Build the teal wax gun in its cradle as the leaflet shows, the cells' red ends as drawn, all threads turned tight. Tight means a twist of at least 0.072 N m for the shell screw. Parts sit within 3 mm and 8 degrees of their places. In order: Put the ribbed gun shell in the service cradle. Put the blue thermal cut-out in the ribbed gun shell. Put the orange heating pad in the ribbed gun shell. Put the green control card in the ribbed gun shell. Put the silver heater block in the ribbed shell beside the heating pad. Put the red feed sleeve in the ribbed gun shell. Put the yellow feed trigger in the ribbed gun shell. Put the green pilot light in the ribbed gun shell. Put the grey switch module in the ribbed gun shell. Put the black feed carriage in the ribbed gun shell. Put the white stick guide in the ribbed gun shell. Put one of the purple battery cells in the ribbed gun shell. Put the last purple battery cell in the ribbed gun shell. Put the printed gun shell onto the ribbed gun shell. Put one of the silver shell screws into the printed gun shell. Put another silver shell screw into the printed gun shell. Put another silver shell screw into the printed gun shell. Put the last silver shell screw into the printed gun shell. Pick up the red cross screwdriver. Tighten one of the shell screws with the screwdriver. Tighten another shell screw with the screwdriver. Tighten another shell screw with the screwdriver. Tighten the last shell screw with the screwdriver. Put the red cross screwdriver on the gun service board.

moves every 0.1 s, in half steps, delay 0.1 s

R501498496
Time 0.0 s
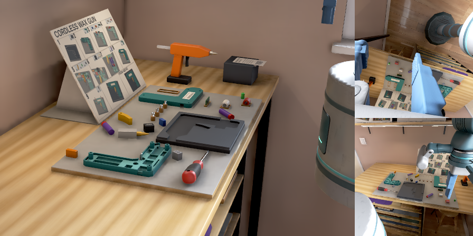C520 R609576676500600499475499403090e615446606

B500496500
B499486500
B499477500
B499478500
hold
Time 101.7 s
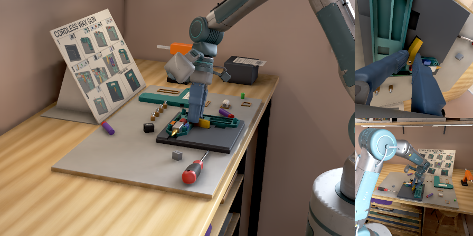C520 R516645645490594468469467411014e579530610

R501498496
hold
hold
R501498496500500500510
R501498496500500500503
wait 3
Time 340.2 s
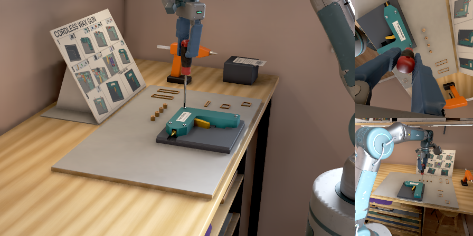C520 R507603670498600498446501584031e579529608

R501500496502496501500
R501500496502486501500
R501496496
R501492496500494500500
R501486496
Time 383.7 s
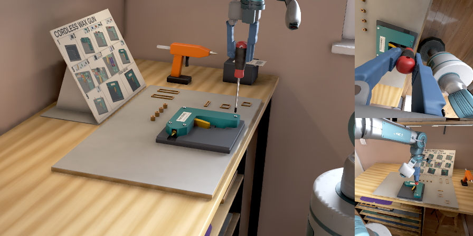C520 R550599650500600500598500482031e611512580

R502502501505462497500
R502500499502480499500
hold
hold
R502498499500500500500
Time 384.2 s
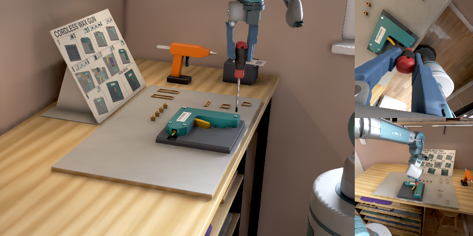C520 R550599651500600503600500504031e612512580

hold
hold
R501496496
hold
hold
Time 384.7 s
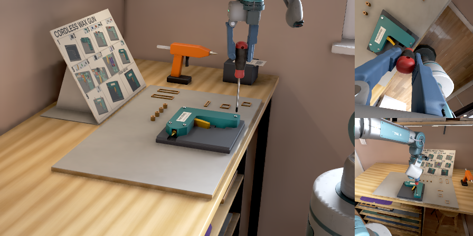C520 R550599651500600503600500504031e612512580

hold
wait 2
R502506494500546500500
R500514492500594500500
R495516488500618500500
R494510486500618500500
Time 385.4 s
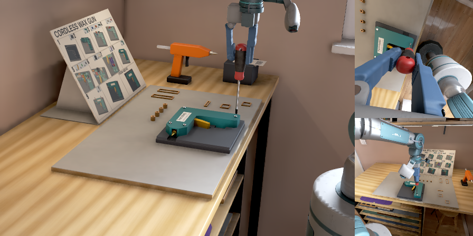C520 R549602650502600503589499454031e611512581

R494506486499618502500
R494504490499610502500
R496502493499572502500
R499502496498530501500
hold
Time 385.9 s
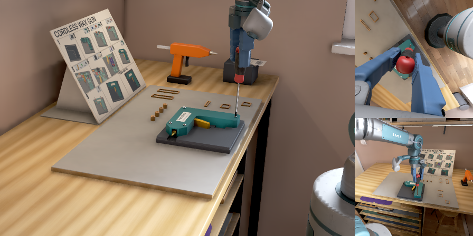C520 R548603648504600501535500406031e609513581

hold
hold
R497502495500528500500
R491502493500558500500
R489502495498572501500
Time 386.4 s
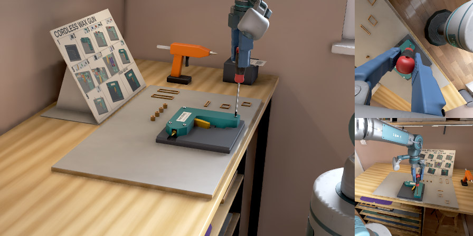C520 R547603648505600501509500400031e609513582

R490502497498572501500
R492502498499574504500
R495502496499570502500
R499502498499544502500
R501500498499518502500
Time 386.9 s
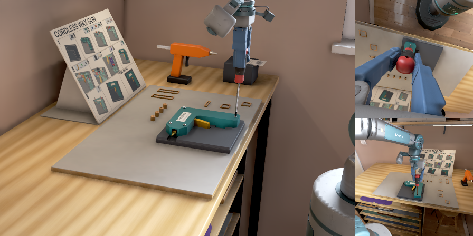C520 R545603648504600498460500409031e607513584

hold
hold
R496500499500528500500
R491500502500556500500
R491500502499572502500
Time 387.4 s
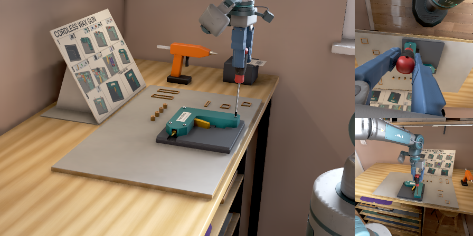C520 R544603648504600497437501423031e606513584

R495500503499568502500
R500500500499546502500
hold
hold
hold
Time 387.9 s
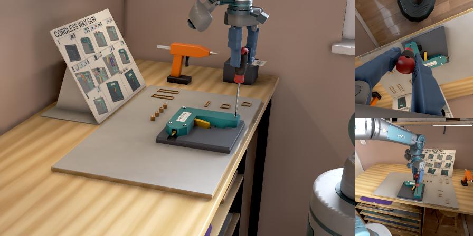C520 R543603649503600497418500442031e606514585

R498500501500528500500
R496500505500558500500
R496500507499572502500
R499500504499568502500
R499500502499544502500
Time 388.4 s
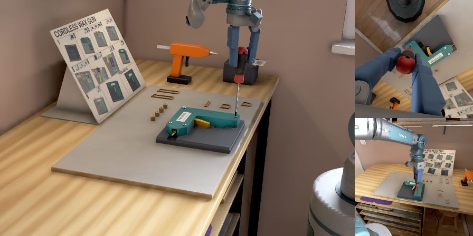C520 R542603650501600496402501482031e605514586

R501500498500518500500
hold
R503500497499500502500
R503500497499500502500
hold
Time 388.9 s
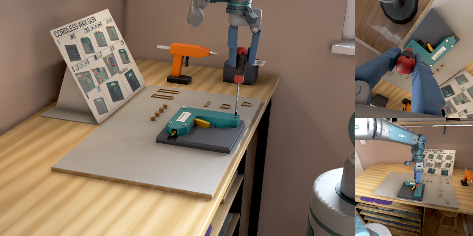C520 R542603650501600496400500491031e605514586

hold
R501500502500528500500
R502500507499556502500
R502500509499572502500
R502500507500570500500
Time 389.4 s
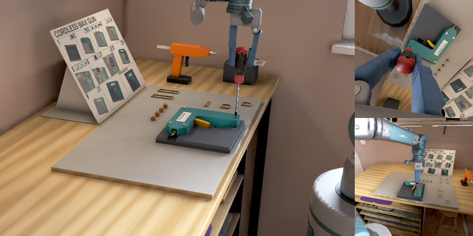C520 R542603652499600496403500522031e605514587

R501500502500546500500
hold
hold
R501500496
hold
R502500499500516500500
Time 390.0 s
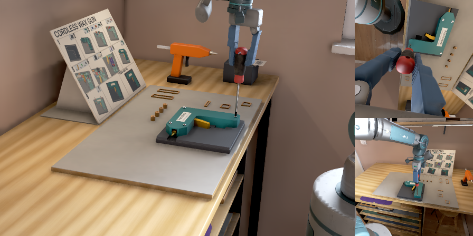C520 R542603652499600496409501542031e605514587

R505500504500544500500
R507500506500564500500
R507500506500572500500
R505500504500558500500
R504500499500530500500
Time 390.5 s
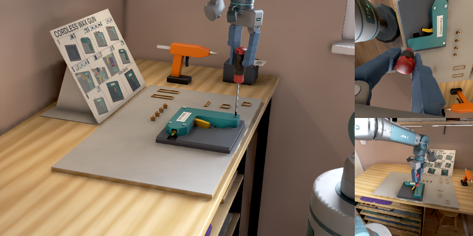C520 R543603654498600497436501577031e606514587

hold
hold
hold
R506500500499530502500
R510500503500558500500
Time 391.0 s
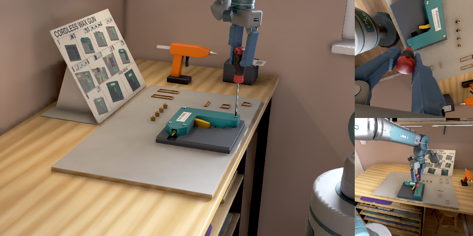C520 R543603654497600497447501585031e606514587

R512500503500574500500
R508500500500568500500
R506500500500544500500
R503500497500518500500
hold
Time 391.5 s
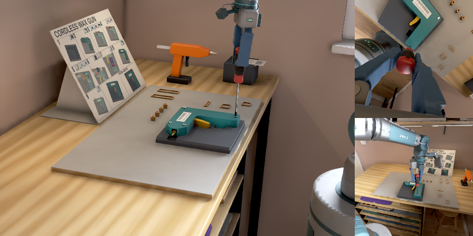C520 R545603655497600499490501600031e607513586

hold
R499494496500490500500
R495490495500478500500
R492490492499442502500
R491496489499410502500
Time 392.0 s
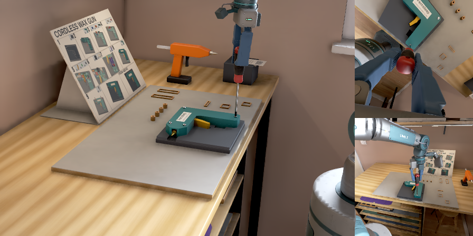C520 R544603655497600499481501598031e607514586

R491498487502390501500
R494498486502388501500
R498498483500388500500
R501498482500386500500
R503498482499386502500
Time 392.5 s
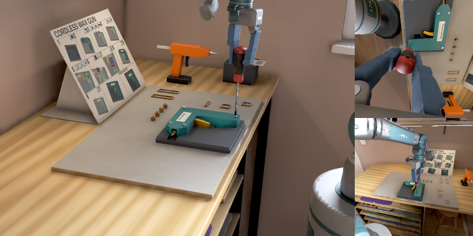C520 R542603652500600496409501541031e606514586

R505496483499386502500
R508496486500388500500
R510498486500388500500
R514498487500386500500
R515496490500386500500
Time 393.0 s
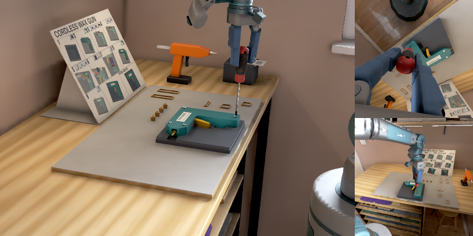C520 R544603648502600497417500445031e607513584

R516496494501386498500
R516498496501386498500
R513500497501386498500
R511500499500394500500
R504502499500430500500
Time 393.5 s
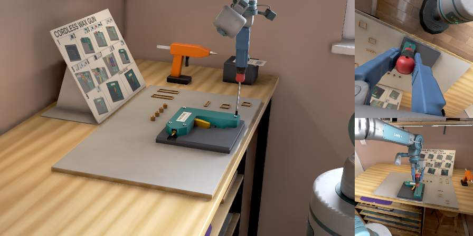C520 R547603648504600500510500401031e609513582

R501504498500478500500
R495502496500534500500
R491500495500572500500
R488498497499592502500
R488498499499596502500
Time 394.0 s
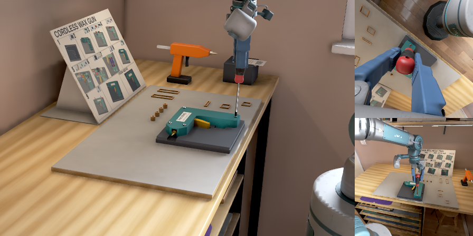C520 R546604648505600500490500401031e607513583

R491496502499598502500
R493496502499590502500
R498496499501556504500
R501496496501522502500
hold
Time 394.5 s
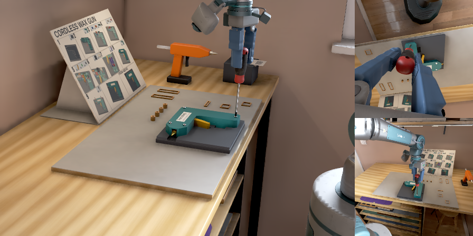C520 R544604648503600497430500429031e606513584

hold
R501498498
hold
hold
R498498501501532502500
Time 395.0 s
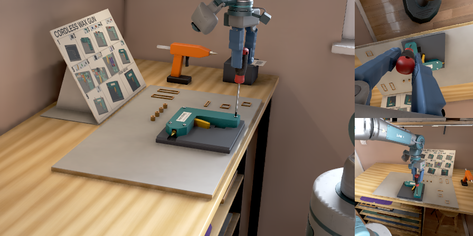C520 R544604648503600497429500429031e606513585

R493500504501562502500
R492500506499578502500
R495500505501574502500
R499500502501550502500
hold
